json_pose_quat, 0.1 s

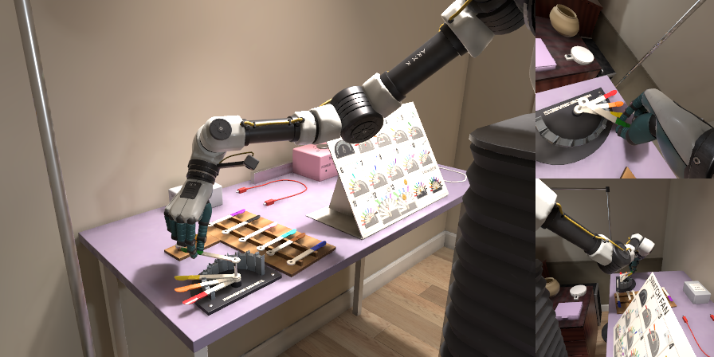R 501 -479 73, 3 2 -100, 86 51 4, 2, tips 16 34 125, 16 58 125, 6 44 71, -10 40 63, -21 39 57. Base. Camera 858 232 508, -57 -75 -34, -79 61 -1
{"arm": {"position": [0.501, -0.479, 0.073], "rotation": [0.011, 0.492, 0.870, 0.017], "gripper": 0.002, "thumb": [0.016, 0.034, 0.125], "index": [0.016, 0.058, 0.125], "middle": [0.006, 0.044, 0.071], "ring": [-0.010, 0.040, 0.063], "little": [-0.021, 0.039, 0.057]}, "base": [0.000, 0.000, 0.000]}

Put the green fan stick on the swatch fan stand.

{"arm": {"position": [0.501, -0.479, 0.070], "gripper": 0.000, "thumb": [0.016, 0.037, 0.124], "index": [0.017, 0.056, 0.125], "middle": [0.006, 0.044, 0.070], "little": [-0.020, 0.039, 0.056]}}
